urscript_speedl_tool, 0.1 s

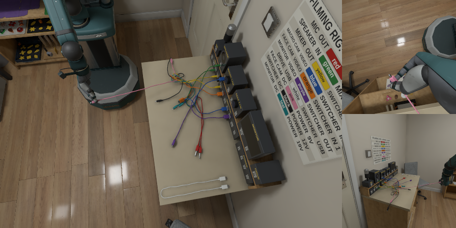R -325 844 411, 50 53 -68, -46 83 32, 1, tips 16 35 124, 16 57 125, 7 45 62. Base. Camera 996, 3 92 38, 100 -4 0

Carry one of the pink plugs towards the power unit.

speedl(in_tool([0.059, 0.015, -0.004, -0.10, 0.05, 0.05]), a=5)
rq_move(254)
set_thumb([0.000, 0.000, 0.000])
set_index([0.000, 0.000, 0.000])
set_middle([0.000, 0.000, 0.000])
set_base([0.000, 0.000, 0.00])
